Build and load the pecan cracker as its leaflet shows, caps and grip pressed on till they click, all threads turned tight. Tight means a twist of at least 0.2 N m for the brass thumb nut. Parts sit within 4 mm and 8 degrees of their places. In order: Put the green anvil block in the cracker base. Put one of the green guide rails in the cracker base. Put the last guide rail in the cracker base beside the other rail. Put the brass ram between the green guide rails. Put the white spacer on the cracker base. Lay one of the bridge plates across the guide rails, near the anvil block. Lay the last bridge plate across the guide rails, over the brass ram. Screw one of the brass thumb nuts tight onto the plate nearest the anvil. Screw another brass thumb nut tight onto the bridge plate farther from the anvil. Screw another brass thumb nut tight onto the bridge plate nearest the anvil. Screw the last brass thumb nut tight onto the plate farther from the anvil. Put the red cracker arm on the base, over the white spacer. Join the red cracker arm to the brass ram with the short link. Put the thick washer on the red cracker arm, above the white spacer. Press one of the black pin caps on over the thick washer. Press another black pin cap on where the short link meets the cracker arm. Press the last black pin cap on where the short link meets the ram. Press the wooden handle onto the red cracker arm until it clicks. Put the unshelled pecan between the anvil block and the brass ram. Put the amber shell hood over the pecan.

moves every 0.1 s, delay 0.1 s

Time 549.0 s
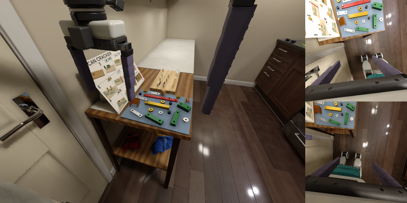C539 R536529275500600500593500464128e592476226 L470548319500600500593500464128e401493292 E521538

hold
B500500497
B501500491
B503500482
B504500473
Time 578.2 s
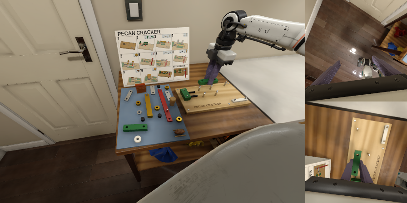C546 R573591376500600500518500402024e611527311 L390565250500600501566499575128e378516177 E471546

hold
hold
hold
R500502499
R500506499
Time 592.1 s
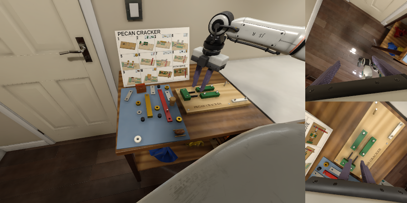C546 R554590362501600500565499424033e609527312 L390565250500600501566500575128e378516177 E471546

R452500497500473501500
R452500498500473501500
R452500498500473501500
R452500497500473500500
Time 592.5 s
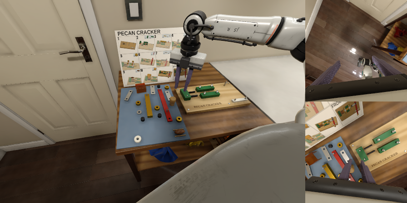C546 R532590361500600500591500458033e596522322 L390565250500600501566500575128e378516177 E471546

R452500498500473500500e462491516
R453501498500475501500e462492513
R454503497500479501500
R458505498501486501500
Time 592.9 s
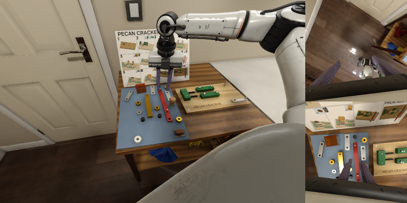C546 R511590360500600499600499498033e579519329 L390565250500600501566499575128e378516177 E471546

R464507498501492501500
R476509499500496500500
R487510500
R495508500
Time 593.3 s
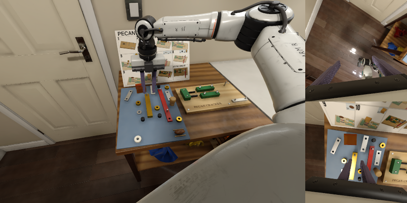C546 R495593359501600500599499514033e565519332 L390565250500600501566499575128e378516177 E471546

R499506500
hold
hold
hold
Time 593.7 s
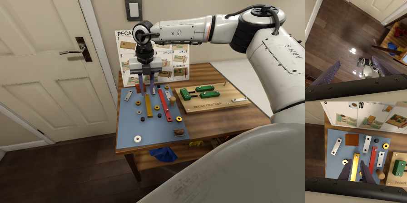C546 R494596359501600500599499514033e563520333 L390565250500600501566499575128e378516177 E471546

R500503500
R500506500
R500512500
R500516499
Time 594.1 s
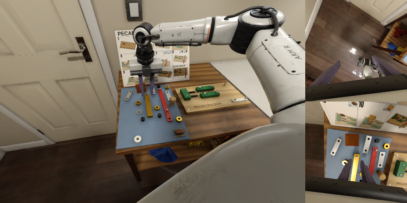C546 R493598359500600500599500514033e563521333 L390565250500600501566499575128e378516177 E471546

R501519499
R500518500
R500513500
R500508500
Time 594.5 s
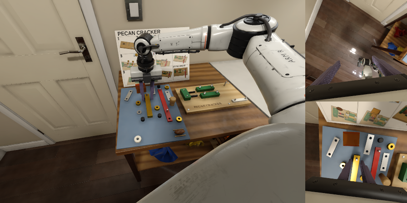C546 R494606359501600500599499514033e563524333 L390565250500600501566499575128e378516177 E471546

R500503500
hold
R500500500500500500476
hold
hold
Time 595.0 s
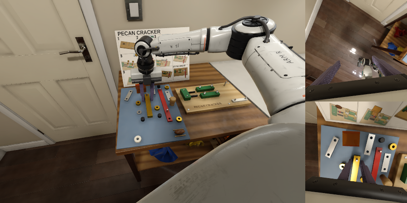C546 R494607359500600500599500514033e563525334 L390565250500600501566499575128e378516177 E471546

hold
hold
hold
R500494500500500500490
R500488500500500500490
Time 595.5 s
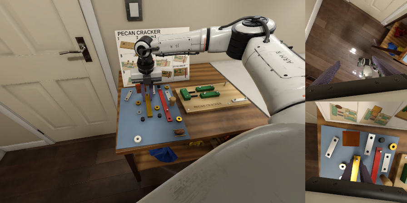C546 R494607359501600500599500514023e563525334 L390565250500600501566499575128e378516177 E471546

R499475500500500501490e501486498
R500466500500501501500
R506462500500504500500
R514465501499508500500
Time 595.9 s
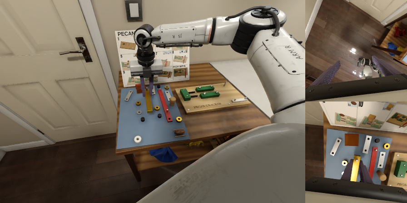C546 R494596359500600501599500512023e564521333 L390565250500600501566499575128e378516177 E471546

R528473504499514500500
R542484506499520500500
R550492507499524500500
R551496507499526499500
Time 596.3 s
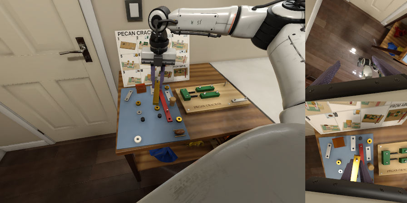C546 R509587361499600501599501487023e575517330 L390565250500600501566499575128e378516177 E471546

R551497506499527499500e537503485
R551498507499527500500e536504483
R551498507499527500500e533507483
R552499507499528500500e532511482
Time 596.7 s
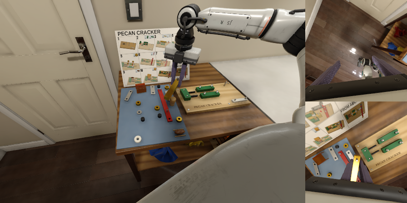C546 R532586364500600500585501448023e593519323 L390565250500600501566499575128e378516177 E471546

R551498507500528500500e529511482
R551498506500527500500e525509482
R551498507500527500500
R551499507499527500500
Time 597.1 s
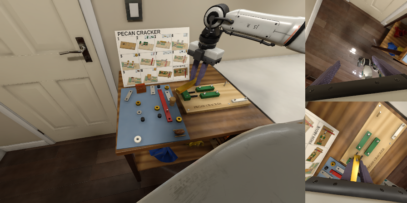C546 R555586367500600501555501417023e606524314 L390565249500600501566499575128e378516177 E471546

R551499507499524500500
R550499507500520500500
R547500507500515500500
R542502506500509500500
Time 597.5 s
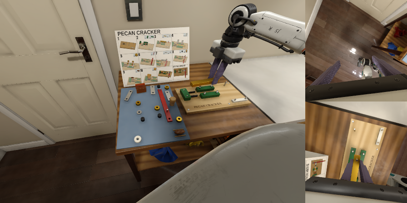C546 R578586370500600500523500403023e614530307 L390565250500600501566499575128e378516177 E471546

R532504504
R521506503
R509507502500500500500
R502506500
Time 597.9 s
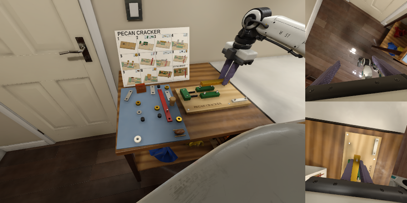C546 R590589372500600500518500402023e617533303 L390565250500600501566499575128e378516177 E471546

R499504500
R499503500
R499502500
hold
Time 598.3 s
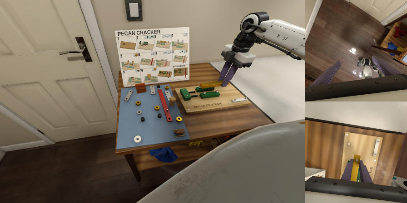C546 R591592372501600500518500402023e618533303 L390565250500600501566499575128e378516177 E471546

hold
R499498499500500501500
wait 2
R500498500500500501500
hold
R499499500
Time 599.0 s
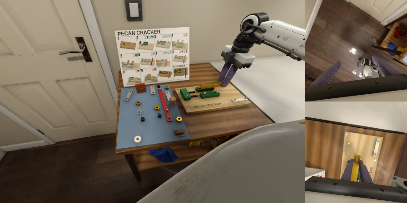C546 R590592372500600500518500402023e618534303 L390565250500600501566499575128e378516177 E471546

R499502500
R499506499
R499510499
R500511499
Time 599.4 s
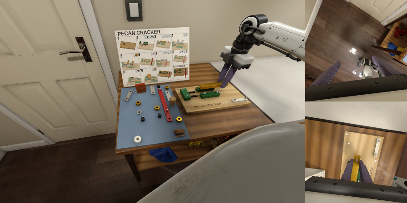C546 R590594372500600500518500402023e618534303 L390565250500600501566499575128e378516177 E471546

R500509499
R499506500
R499504500
R500503500
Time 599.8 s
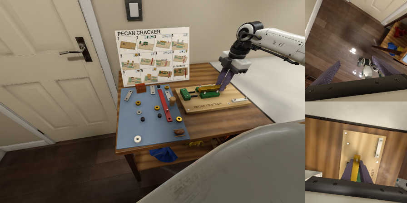C546 R590599372500600500518500402023e618534302 L390565250500600501566499575128e378516177 E471546

R500503500
hold
R500499499
hold
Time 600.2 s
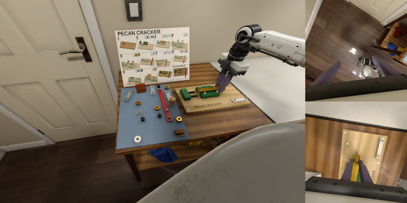C546 R590601372500600500518500402023e618535302 L390565250500600501566499575128e378516177 E471546

hold
R499498500
hold
hold
hold
R499498500
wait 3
R500499499
R500501499
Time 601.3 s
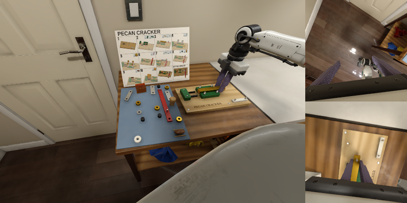C546 R590601372500600500518500402023e618535302 L390565250500600501566499575128e378516177 E471546

R499503500
R499505500
R500504500
R500503499500500500510
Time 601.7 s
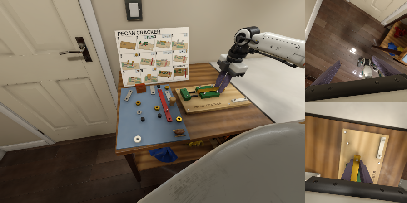C546 R590603372500600500518500402023e618535302 L390565250500600501566499575128e378516177 E471546

R500501499500500500507
hold
hold
hold
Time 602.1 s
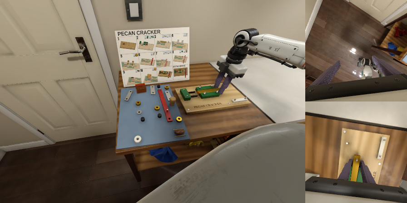C546 R590604372500600500518500402033e618535302 L390565250500600501566499575128e378516177 E471546

R502500501
R505500501
R506500501
R506500501
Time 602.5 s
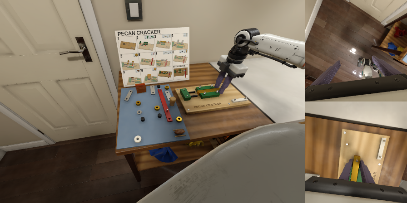C546 R591604372500600500518500402030e618535302 L390565250500600501566499575128e378516177 E471546

hold
hold
R500500500500500500479
hold
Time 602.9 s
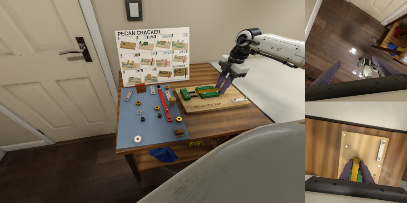C546 R593604373500600500518500402030e618535302 L390565250500600501566499575128e378516177 E471546

hold
hold
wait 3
R498500499
R495500499
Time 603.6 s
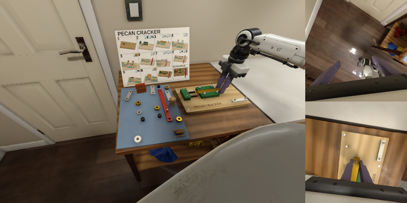C546 R593604373500600500518500402023e618535302 L390565250500600501566499575128e378516177 E471546

R493500499
R494500499
R496500499
hold
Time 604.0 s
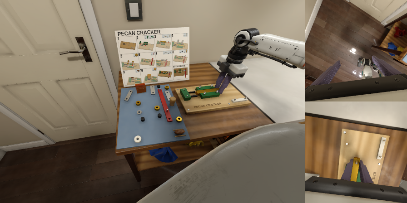C546 R590604372500600500518500402024e618535302 L390565250500600501566499575128e378516177 E471546

hold
hold
R500500500500500500510
R500500500500500500506
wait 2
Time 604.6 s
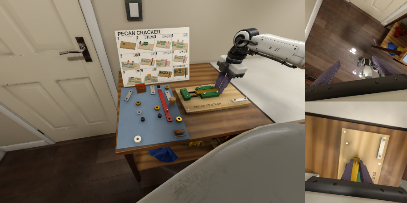C546 R590604372500600500518500402032e618535302 L390565250500600501566499575128e378516177 E471546

hold
hold
R500497500
R500492500
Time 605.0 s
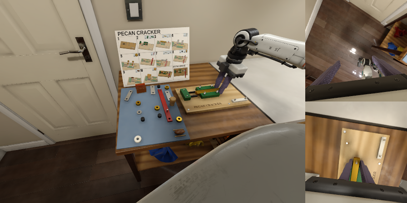C546 R590604372500600500518500402029e618535302 L390565250500600501566499575128e378516177 E471546

R500484500
R499474499
R490472494500500500506
R476479485
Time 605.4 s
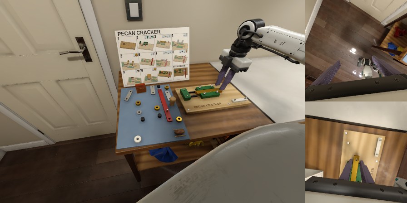C546 R589595372500600500518500402029e618534302 L390565250500600501566499575128e378516177 E471546

R466488477
R460494473
R457498471
R456500471
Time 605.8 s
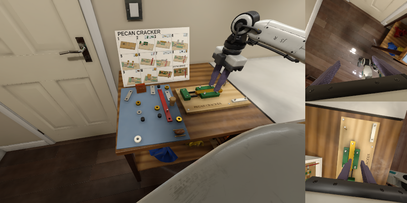C546 R574590361501600501518501402035e619534302 L390565250500600501566499575128e378516177 E471546

R456500471e494492507
R456500471e491489509
R456500471e489487512
R456500471
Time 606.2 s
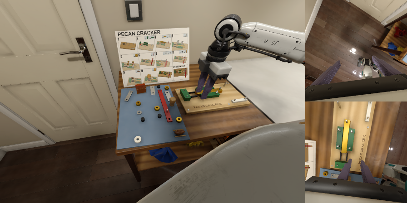C546 R554590349501600501518501402035e616532305 L390566250500600501566499575128e378516177 E471546

R456500471
R456501471
R456501471
R456500471
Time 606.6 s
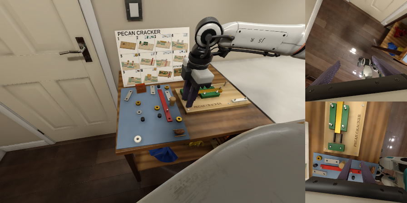C546 R535590336501600501518500402035e608525313 L390565250500600501566500575128e378516177 E471546

R456500471e466480520
R455500471
R455500471
R455500471
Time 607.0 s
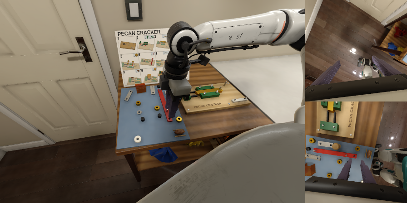C546 R515590323501600501518500402035e592516323 L390565250500600501566500575128e378516177 E471546

R456501472
R456502472e450486509
R458505473e450489506
R463510476e454496504
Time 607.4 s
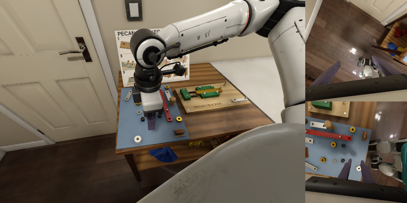C546 R496591310501600501518500402035e569510329 L390565250500600501566500575128e378516177 E471546

R472514482e465502503
R483515490e480505502
R492513496
R498509500
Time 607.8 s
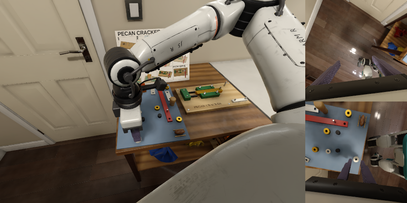C546 R486597303501600500518500402035e553509330 L390565250500600501566499575128e378516177 E471546

R500505500
hold
hold
hold
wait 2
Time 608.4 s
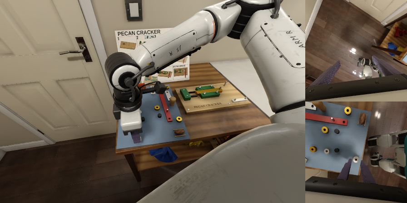C546 R485598303500600500518500402035e552511330 L390565250500600501566499575128e378516177 E471546

R500500501
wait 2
R501500500
hold
R500501500
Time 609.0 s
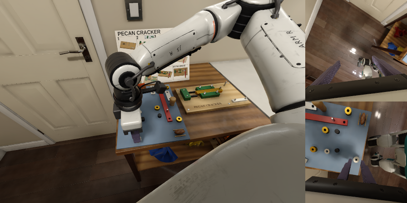C546 R486598303500600500518500402035e553511330 L390565250500600501566499575128e378516177 E471546

R500504500
R500508500
R501514500
R501518500
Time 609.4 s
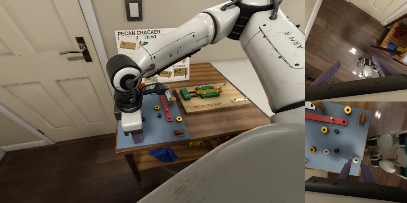C546 R486600303500600500518500402035e552512331 L390565250500600501566499575128e378516177 E471546

R501516500
R500510500
R500505500
hold
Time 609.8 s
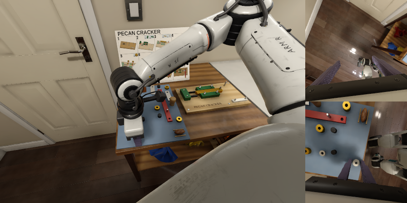C546 R486607303500600500518500402035e551515332 L390565250500600501566499575128e378516177 E471546

hold
R500499500500500500476
hold
hold
hold
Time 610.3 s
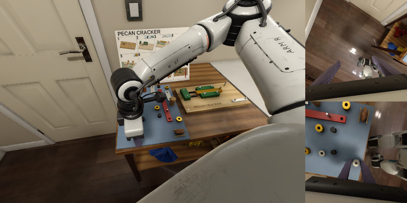C546 R486607303500600500518500402035e551515332 L390565250500600501566499575128e378516177 E471546

hold
hold
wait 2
R500496500
R500489500
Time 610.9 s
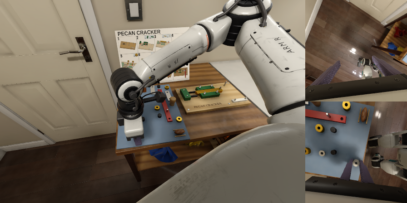C546 R486607303500600500518500402026e551515332 L390565250500600501566499575128e378516177 E471546

R502479501
R506471504500501500500
R515468510e526485495
R525469516e536488494
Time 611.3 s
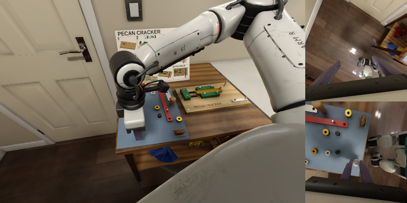C546 R488596305500600500517500401026e555511331 L390565250500600501566499575128e378516177 E471546

R533477522e543496493
R538487526
R541495528
R542499529
